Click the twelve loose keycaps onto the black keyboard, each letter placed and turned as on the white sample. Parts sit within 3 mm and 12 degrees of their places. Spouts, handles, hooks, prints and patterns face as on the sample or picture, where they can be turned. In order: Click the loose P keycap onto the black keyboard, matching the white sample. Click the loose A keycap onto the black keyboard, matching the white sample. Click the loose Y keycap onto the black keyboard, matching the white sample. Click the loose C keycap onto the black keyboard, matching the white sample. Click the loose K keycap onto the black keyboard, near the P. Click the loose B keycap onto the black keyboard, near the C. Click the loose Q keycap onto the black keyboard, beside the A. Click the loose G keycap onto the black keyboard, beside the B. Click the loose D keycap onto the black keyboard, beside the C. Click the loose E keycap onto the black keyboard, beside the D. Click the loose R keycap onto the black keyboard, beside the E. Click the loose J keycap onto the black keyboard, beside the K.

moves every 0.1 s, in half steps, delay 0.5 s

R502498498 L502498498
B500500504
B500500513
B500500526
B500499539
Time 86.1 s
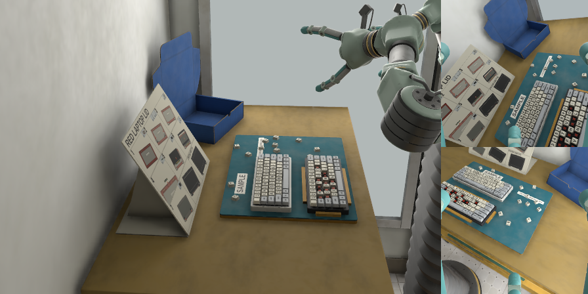C526 R615629669417547470489538592142t500418647i571541647m429541647e699661694 L562604583448537577581495558142t500582647i571459647m429459647e581599471

R502496496 B501499550
B501499560
B501499568
B501499574
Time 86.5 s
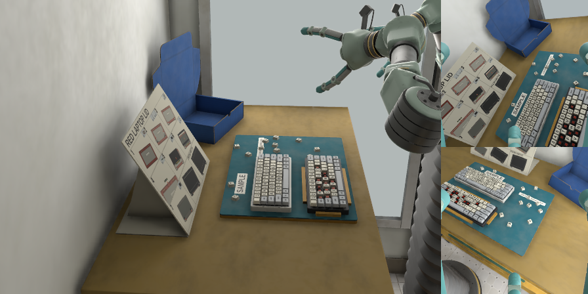C526 R614629668418547469487538591142t500418647i571541647m429541647e697661694 L561604581446537576580495559142t500582647i571459647m429459647e582599469

B501499578
B501499579
B501499577
B501500573
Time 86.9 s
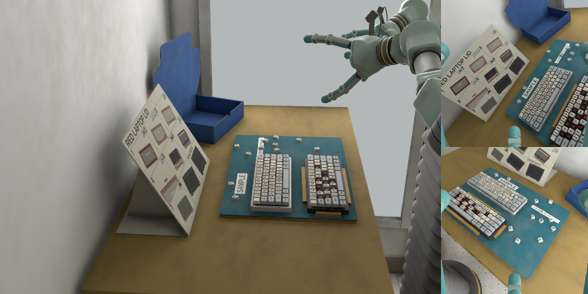C526 R598629656424547456473538588142t500418647i571541647m429541647e679661696 L560604562435537566570495572142t500582647i571459647m429459647e596599457

B500500568
B500499560
B500499549
B501500537
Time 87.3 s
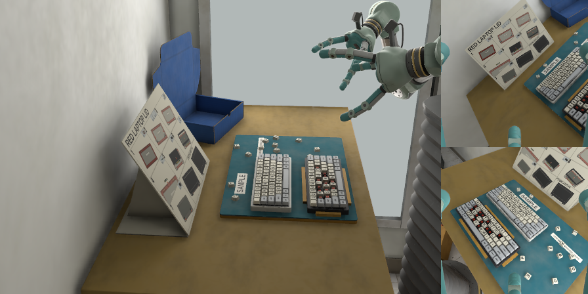C526 R582629638434547441456538581142t500418647i571541647m429541647e650661692 L563604538423537552554495584142t500582647i571459647m429459647e623599441

B501500525
B500500512
hold
hold
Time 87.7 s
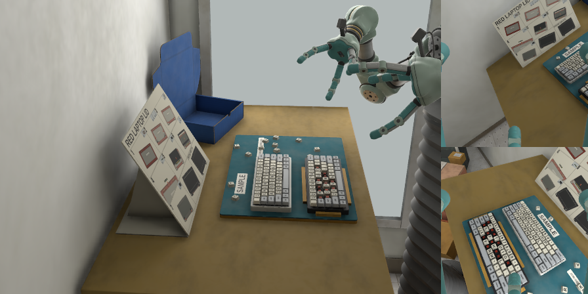C526 R569629616447548430440538571142t500418647i571541647m429541647e625661684 L571604515414537535536495593142t500582647i571459647m429459647e649599432

hold
hold
hold
hold
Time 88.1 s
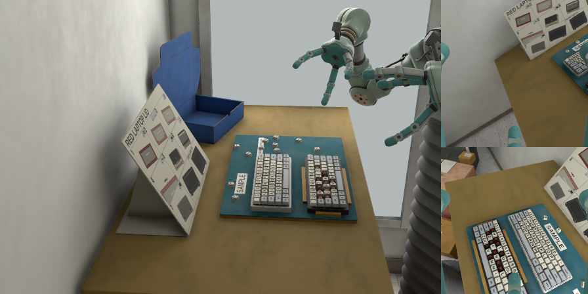C526 R565629607453548426435538565142t500418647i571541647m429541647e616661679 L576604506411537528529495596142t500582647i571459647m429459647e660599430

hold
hold
hold
hold
hold
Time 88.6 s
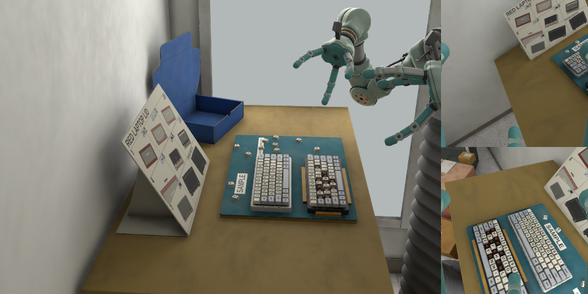C526 R566629608453547426435538566142t500418647i571541647m429541647e616661679 L576604507412537528529495596142t500582647i571459647m429459647e660599430

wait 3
R502506504502502498500t500502500i498499500m502499500
R502518508504502496500t500511500i491495500m509495500
R498540518510506490500t500512500i490494500m510494500
R496558526514508484500t500510500i491495500m509495500
R492578534520512480500t500507499i491495499m509495499
R490592538522514478500t500506500i491495500m509495500
R490600540524516476500t500505500i491495500m509495500e544496518
R490602542524518476500t500506500i496498500m504498500e538496516
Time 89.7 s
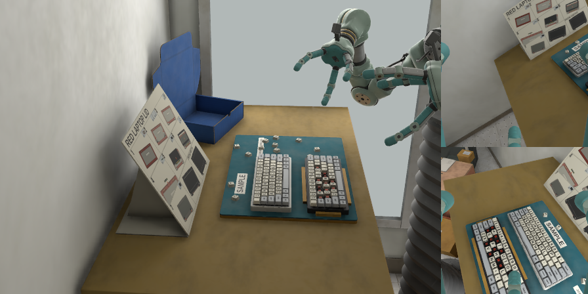C526 R566631609453549427436538567134t500425647i565537647m435537647e617661679 L576604507412537528529495596142t500582647i571459647m429459647e660599430

R490602542526520476500t500507500i496498500m504498500e532492516
R492600542526520478500t500508500i496498500m504498500e526490516
R492592538524518480500t500506500i496498500e520488514
R492580534522516484500t500502500i492495500m508495500e512490510
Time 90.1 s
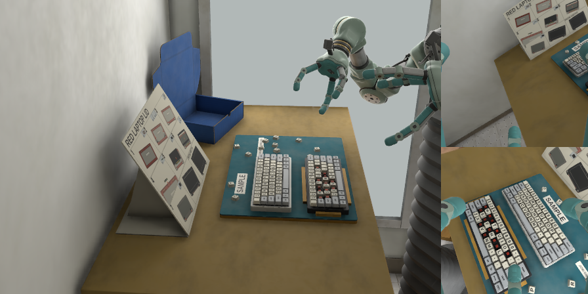C526 R564645615455562436446538575110t500435647i554531647m446531647e624661682 L576604507412537528529495596142t500582647i571459647m429459647e660599430

R494560526516512488500t500499500i499499500m502499500
R498540516512510492500t500499500i499499500m501499500
R500518508t500509500i489494499m510494499
Rt500502500i501501500m498501500
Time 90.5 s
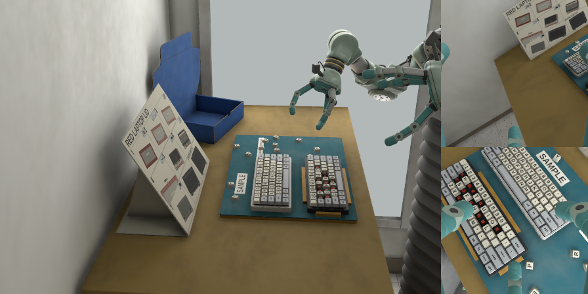C526 R562664622459577451460533585096t500444647i548528647m452528647e631661685 L576604507412537528529495596142t500582647i571459647m429459647e660599430

hold
R502498500
hold
hold
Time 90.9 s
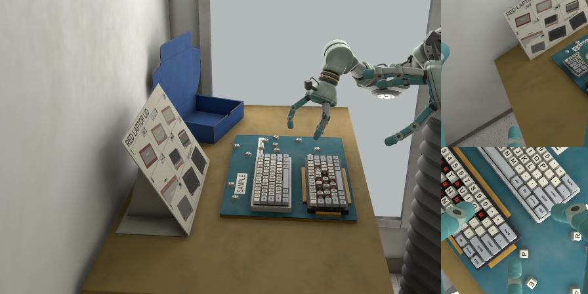C526 R561675627462584461469528591090t500444647i545526647m455526647e633659686 L576604507411537528529495596142t500582647i571459647m429459647e660599430

hold
R504496498
R506494498
hold
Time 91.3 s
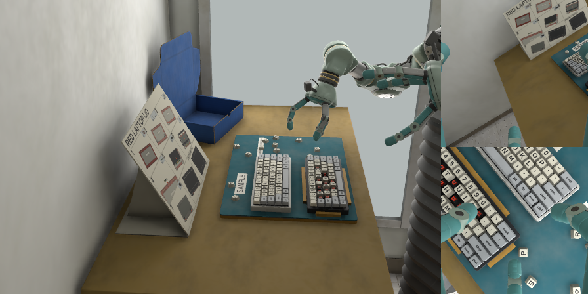C526 R560675627461584462469527591090t500446647i545527647m454527647e633659686 L576604507412537528529495596142t500582647i571459647m429459647e660599430

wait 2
R500524500
R498552502
R498564502
R500556500
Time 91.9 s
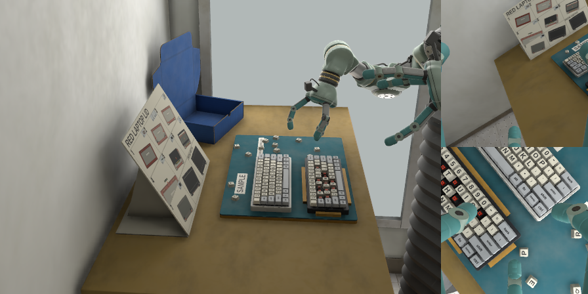C526 R561675627461584462469527591091t500446647i546527647m454527647e634659686 L576604507412537528529495596142t500582647i571459647m429459647e660599430

R502544500
R502536500e516524484
R498522502
R492510506
R486502508
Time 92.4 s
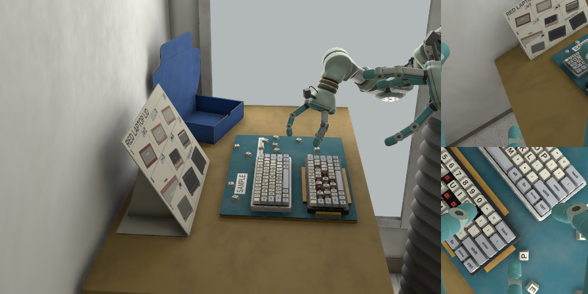C526 R560682627462584462469527591091t500446647i546527647m454527647e637662685 L576604507412537528529495596142t500582647i571459647m429459647e660599430

R482498512
R478498514m501501500
R476498514
R476498516
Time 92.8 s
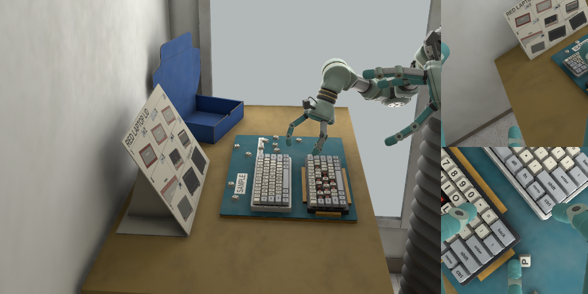C526 R560689628462584462469527591091t500446647i546527647m454527647e640666682 L576604507412537528529495596142t500582647i571459647m429459647e660599430

R476496516500498502500
R474496518
R474496516
R482494510
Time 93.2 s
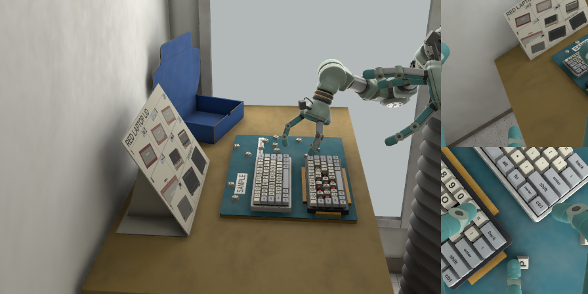C526 R557690629461584462469527591091t500446647i546527647m453526647e638665682 L576604507411537528529495596142t500582647i571459647m429459647e660599430

R494486504
R500468500
R502448500e480482510
R502444500
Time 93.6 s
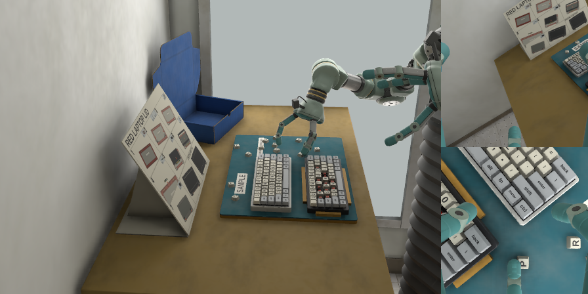C526 R552690632461584462469527591091t500446647i546527647m454526647e635664683 L576604507412537528529495596142t500582647i571459647m429459647e660599430

R502452500
R502470500
hold
hold
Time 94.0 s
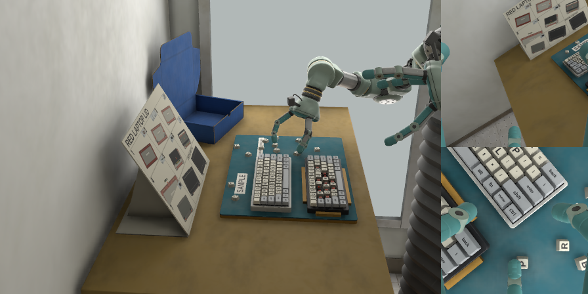C526 R550688634461584462468527591091t500446647i546527647m454527647e633662684 L576604507412537528529495596142t500582647i571459647m429459647e660599430

hold
R504500500502498498500t500504500i497498500m503498500
R504504502506496498500t500511498i490494497m510494497
R506512506512492494500t500512497i490494496m510494496
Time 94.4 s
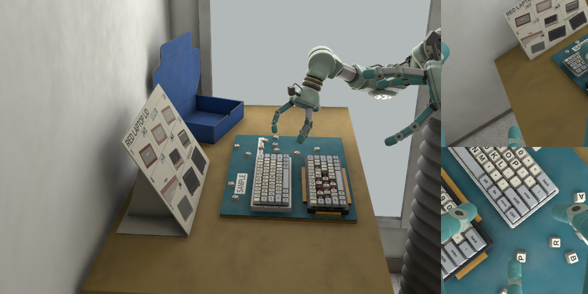C526 R550680634461584462468527591091t500446647i546527647m454527647e630659685 L576604507412537528529495596142t500582647i571459647m429459647e660599430

R506518510518488492500t500511493i490494492m511494492
R508526514524482490500t500511490i488493488m512493488
R510530516528478488500t500512489i490494490m511494490
R510532516530476486500t500510493i490494494m509495494
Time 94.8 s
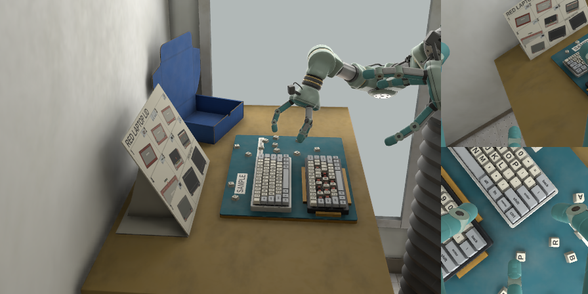C526 R550680634462584462468527591087t500448647i544526647m455526647e630659686 L576604507411537528529495596142t500582647i571459647m429459647e660599430

R510532514530476484500i491495498m508495498
R510532516528476484500t500503499i495497499m505497499
R510532516526476484500t500503499i496497500m504497500
R510532516526474482500t500505500m503498500e450454500
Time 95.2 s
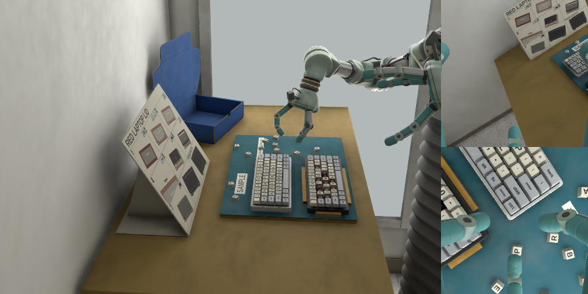C526 R551684636469590469462518591052t500465638i529517636m471517636e627654688 L576604507411537528529495596142t500582647i571459647m429459647e660599430

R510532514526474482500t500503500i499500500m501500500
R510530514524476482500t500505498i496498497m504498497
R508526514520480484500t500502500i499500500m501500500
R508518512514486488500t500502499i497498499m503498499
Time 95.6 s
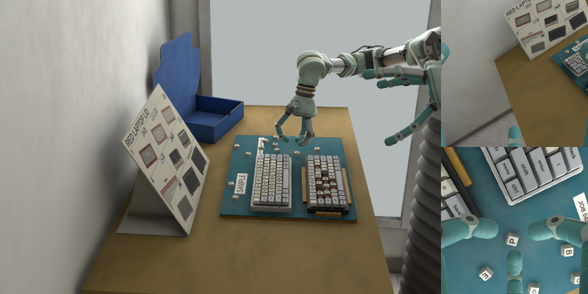C526 R552690639482597482450507586034t500473633i520512632m480512632e620644691 L576604507412537528529495596142t500582647i571459647m429459647e660599430

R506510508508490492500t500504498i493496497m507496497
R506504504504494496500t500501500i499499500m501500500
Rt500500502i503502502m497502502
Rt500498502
